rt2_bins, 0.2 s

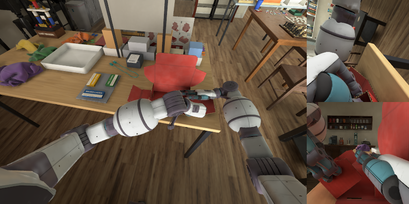R 665 -126 3, -49 47 -73, 23 88 41, 36, tips 73 128 92, 37 178 119, 7 191 124. L 601 -119 68, 61 3 -79, -4 100 0, 0, tips 22 -50 153, 29 -67 155, 6 -68 154. Base. Camera 188 16 630, 60 12 -79, 20 -98 0

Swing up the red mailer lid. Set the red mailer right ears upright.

0 128 128 128 128 128 128 183 128 128 128 128 128 128 128 128 128 136 128 127 127 145 129 255 128 128 128 128 128 128 128 128 128 128 128 128
